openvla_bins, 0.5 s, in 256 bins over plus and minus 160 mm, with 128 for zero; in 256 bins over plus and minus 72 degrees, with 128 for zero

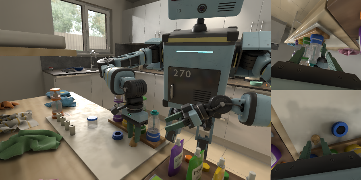R -7 196 591, -3 97 24, -67 -20 72, 32. L 137 141 591, -86 42 29, -21 23 -95, 72. Base. Camera 380, 3 -97 -25

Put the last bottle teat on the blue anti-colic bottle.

128 136 130 128 128 128 64 128 128 128 128 128 128 167 128 128 128
